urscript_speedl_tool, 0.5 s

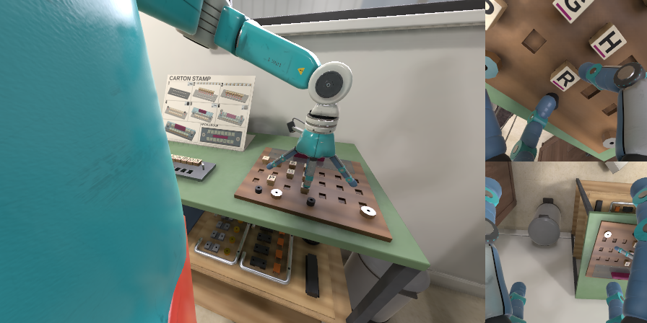R 377 -118 4, -1 100 0, -50 0 87, 126, tips 0 -73 123, 72 0 123, 0 72 123, -72 0 123. L 161 238 328, 0 100 0, 37 0 93, 34, tips 0 24 123, 97 0 108, 0 -23 123, -96 0 109. Base. Head 60 30. Camera 291, 0 50 87, 100 0 0

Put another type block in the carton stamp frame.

speedl(in_tool([0.000, 0.000, 0.000, 0.00, 0.00, 0.00]), a=5) # right
rq_move(0) # right
set_thumb([0.000, 0.000, 0.000]) # right
set_index([0.000, 0.000, 0.000]) # right
set_middle([0.000, 0.000, 0.000]) # right
set_ring([0.000, 0.000, 0.000]) # right
speedl(in_tool([0.002, -0.001, 0.037, 0.00, 0.00, 0.00]), a=5) # left
rq_move(187) # left
set_thumb([0.000, 0.000, 0.000]) # left
set_index([0.000, 0.000, 0.000]) # left
set_middle([0.000, 0.000, 0.000]) # left
set_ring([0.000, 0.000, 0.000]) # left
set_base([0.000, 0.000, 0.000])
set_head([0.00, 0.00])
